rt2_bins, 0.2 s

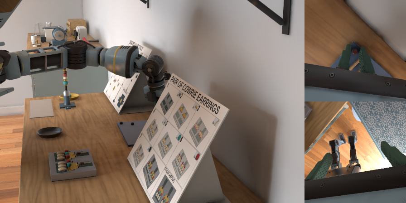R 290 -198 252, 0 0 -100, 0 -100 0, 110. L 596 578 26, 11 17 -98, 84 -54 0, 20. Base. Camera 982 -1059 530, -24 94 -26, 97 25 -2

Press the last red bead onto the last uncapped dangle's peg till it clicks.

0 128 128 128 128 128 128 0 128 128 127 128 128 128 210 128 128 128
